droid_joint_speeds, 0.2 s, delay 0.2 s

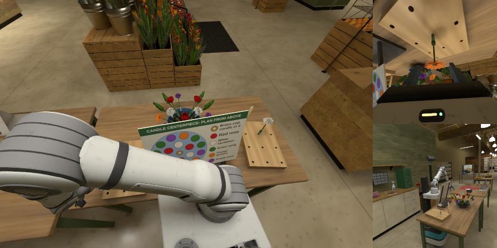R joints -78 43 109 -49 60 150, 292 407 174, 58 -40 -71, 56 83 0, 73. Torso joints 608. Base. Head -14 54. Camera -6 133 830, 57 -14 -81, -24 -97 0

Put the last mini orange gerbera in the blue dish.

[0.07, 0.06, 0.05, -0.14, -0.11, 0.07, 0.38, 0.000, 0.000, 0.000, 0.00, 0.00, 0.00]
